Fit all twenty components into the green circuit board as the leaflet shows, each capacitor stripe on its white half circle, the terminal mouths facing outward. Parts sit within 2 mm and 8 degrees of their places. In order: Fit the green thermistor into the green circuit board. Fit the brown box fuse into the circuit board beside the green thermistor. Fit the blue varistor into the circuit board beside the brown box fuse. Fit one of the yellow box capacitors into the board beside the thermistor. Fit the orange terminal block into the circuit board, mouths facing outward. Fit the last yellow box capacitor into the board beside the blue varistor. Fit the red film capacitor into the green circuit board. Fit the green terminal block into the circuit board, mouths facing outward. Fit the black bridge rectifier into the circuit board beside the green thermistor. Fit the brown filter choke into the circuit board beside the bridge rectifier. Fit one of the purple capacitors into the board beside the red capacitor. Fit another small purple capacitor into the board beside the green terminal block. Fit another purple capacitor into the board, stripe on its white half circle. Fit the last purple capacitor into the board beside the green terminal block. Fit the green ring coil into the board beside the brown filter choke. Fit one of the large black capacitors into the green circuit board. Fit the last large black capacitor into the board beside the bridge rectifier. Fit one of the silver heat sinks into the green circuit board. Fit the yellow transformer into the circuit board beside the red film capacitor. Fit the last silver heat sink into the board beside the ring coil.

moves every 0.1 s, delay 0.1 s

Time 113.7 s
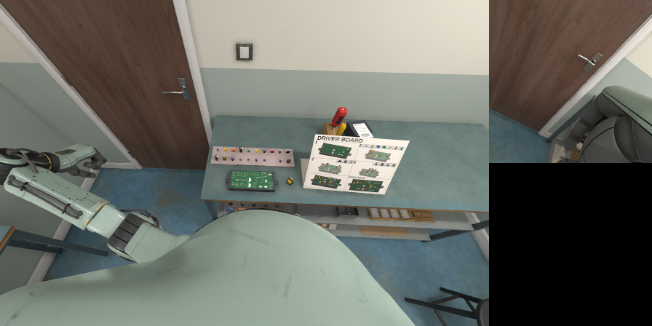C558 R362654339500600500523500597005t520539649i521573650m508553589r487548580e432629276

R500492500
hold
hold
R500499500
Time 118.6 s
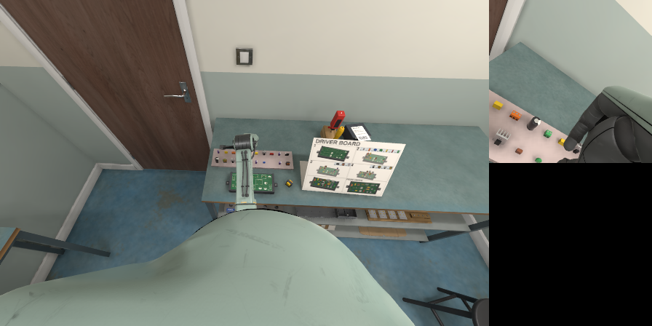C558 R504702394505600499519500598005t520539649i521573650m508553589r487548580e503659279

Re500515504
Re500516505
R500500500e500515505
R500501500e500512504
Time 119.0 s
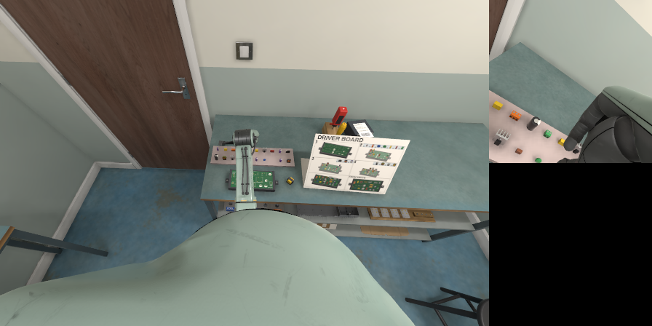C558 R504696394505600500519499598005t520539649i521573650m508553589r487548580e502660281

Re500509503
hold
hold
hold
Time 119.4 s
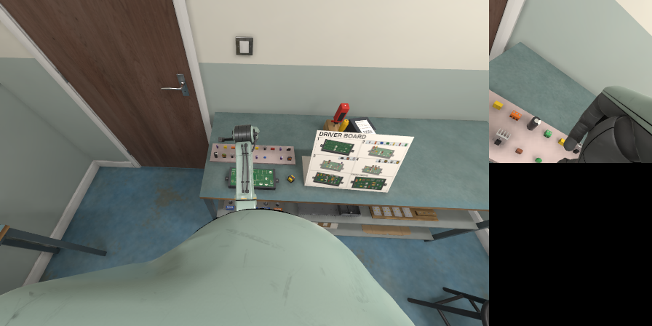C558 R504690394505600499519500598005t520539649i521573650m508553589r487548580e502658282

hold
R500508504499499493500
R499515508498497485500
R498519511498496480500
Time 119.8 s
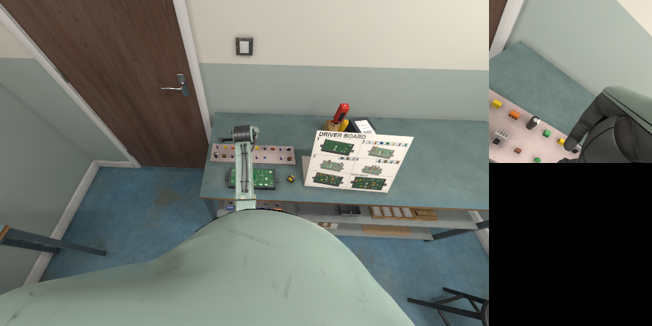C558 R504692395509600499519499598005t520539649i521573650m508553589r487548580e502658283

R498522512498496478500
R498526511499496478500
R499528510500496480500
R499529508500496484500
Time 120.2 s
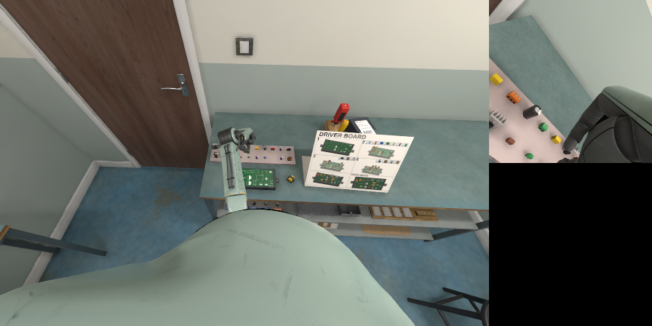C558 R505701400540592497513498599005t520539649i521573650m508553589r487548580e497656287

R499528506500497488500
R499523503500498493500
R499517501500499497500
R500509500501500499500
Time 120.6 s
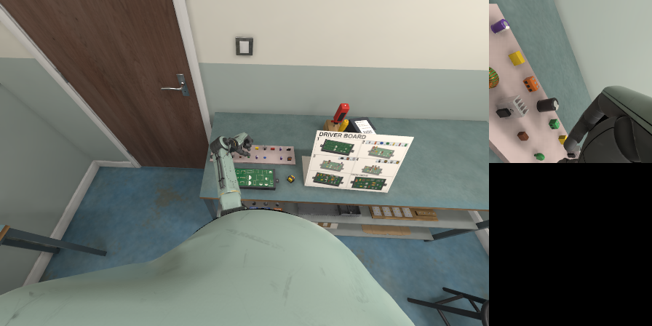C558 R506712403556583498508497600005t520539649i521573650m508553589r487548580e493654290

hold
hold
hold
R500505498t500501500
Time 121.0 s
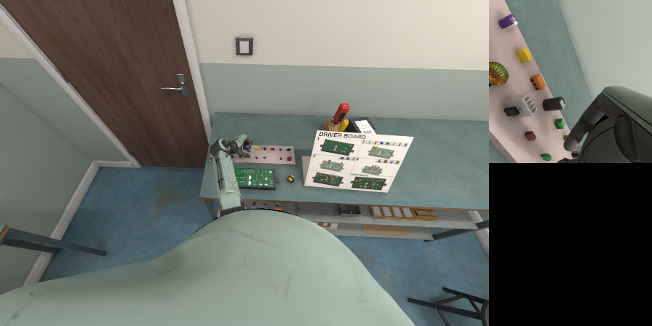C558 R506715403557582499508496600005t520539649i521573650m508553589r487548580e493654290

R500510497
R499512497
R499511498
R500509499
